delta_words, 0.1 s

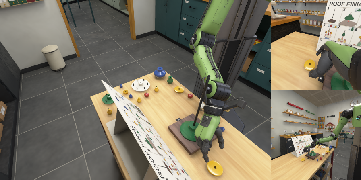R 242 562 257, 28 86 -42, -83 0 -56, 46, tips 15 5 125, 15 89 126, 6 44 74, -10 40 66. Camera 1403, -5 67 74, 100 8 0

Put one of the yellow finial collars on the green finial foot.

R left 1 down 8 near 5 tipaway 0 close 1t500500500m500500500r500500499
